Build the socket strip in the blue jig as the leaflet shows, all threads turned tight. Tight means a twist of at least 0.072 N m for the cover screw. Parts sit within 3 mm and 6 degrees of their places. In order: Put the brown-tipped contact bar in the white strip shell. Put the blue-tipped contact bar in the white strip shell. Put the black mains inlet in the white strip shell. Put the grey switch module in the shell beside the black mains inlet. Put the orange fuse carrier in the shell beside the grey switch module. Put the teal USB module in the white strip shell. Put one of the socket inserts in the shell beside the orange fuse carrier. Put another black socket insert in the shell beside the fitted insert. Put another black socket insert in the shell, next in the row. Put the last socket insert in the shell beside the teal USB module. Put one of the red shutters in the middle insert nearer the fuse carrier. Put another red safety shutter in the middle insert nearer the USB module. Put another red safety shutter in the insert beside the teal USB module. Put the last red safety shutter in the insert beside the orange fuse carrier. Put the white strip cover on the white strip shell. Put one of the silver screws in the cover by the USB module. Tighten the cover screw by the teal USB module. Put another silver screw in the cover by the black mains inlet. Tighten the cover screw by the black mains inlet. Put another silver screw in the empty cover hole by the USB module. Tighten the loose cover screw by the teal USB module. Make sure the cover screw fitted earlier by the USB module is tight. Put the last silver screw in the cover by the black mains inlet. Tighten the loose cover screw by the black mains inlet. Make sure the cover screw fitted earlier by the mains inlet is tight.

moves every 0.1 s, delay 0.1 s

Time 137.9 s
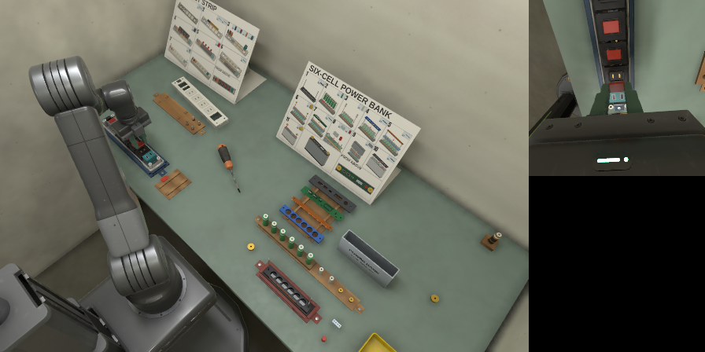C557 R397767448501600500570500572023e405640385

R500504499
hold
hold
hold
R501509499
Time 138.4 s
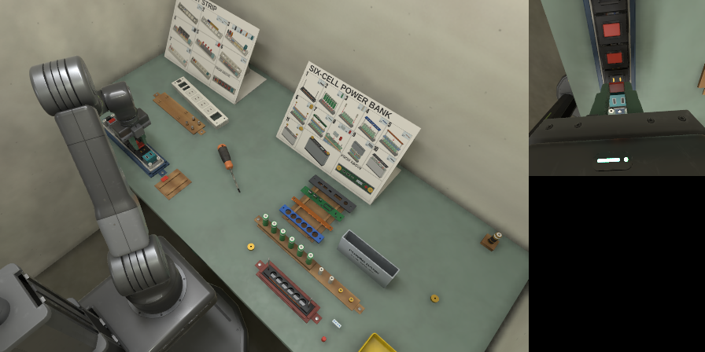C557 R397769448500600500570500572023e404641387

R501517499
R501515500
R501507500
R501504499
